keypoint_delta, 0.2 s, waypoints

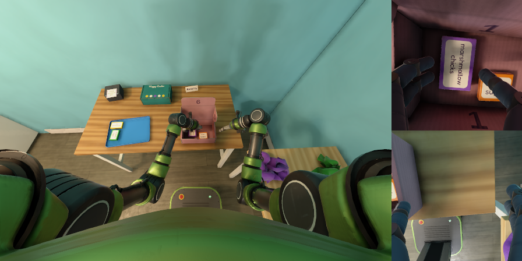R 232 728 408, -1 97 24, 100 0 3, 126, tips 0 -75 145, 12 74 147, -12 74 146. L -25 789 449, 0 96 28, 100 -1 3, 61, tips 0 40 145, 12 -39 147, -12 -39 146. Base. Head 0 61. Camera 848, 0 87 49, 100 0 0

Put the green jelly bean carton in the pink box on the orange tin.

R500500500504500499495499499t500499500i500500500m500500500 L499450462503501500494501500t500500500i500500500m500500500 B500500500 E499500
